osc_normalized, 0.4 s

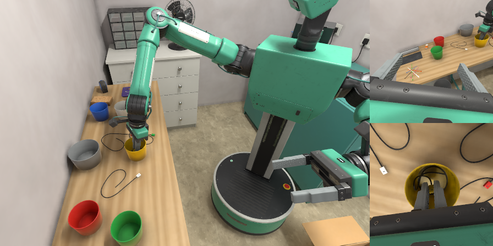R 592 -453 52, 16 -8 -98, -37 -93 1, 11. L 642 90 322, 53 -80 -27, -83 -42 -38, 110. Camera 974 48 693, -64 -42 -65, -55 83 0

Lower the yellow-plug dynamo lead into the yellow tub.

[-0.003, -0.001, -0.085, 0.006, 0.011, 0.001, 0.99, 0.000, 0.001, 0.000, 0.000, 0.000, 0.000, -1.00]
